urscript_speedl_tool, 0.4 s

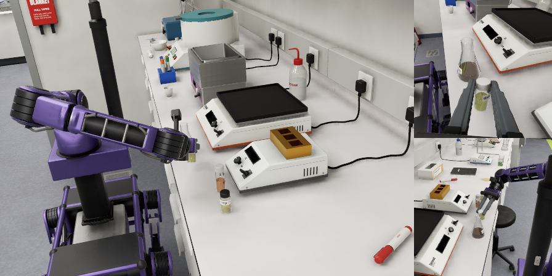R -94 544 1074, 15 48 86, 98 1 -17, 25. Camera 615, -4 44 90, 100 9 0

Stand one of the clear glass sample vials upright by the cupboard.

speedl(in_tool([-0.026, 0.002, -0.011, -0.27, 0.63, 0.11]), a=5)
rq_move(255)
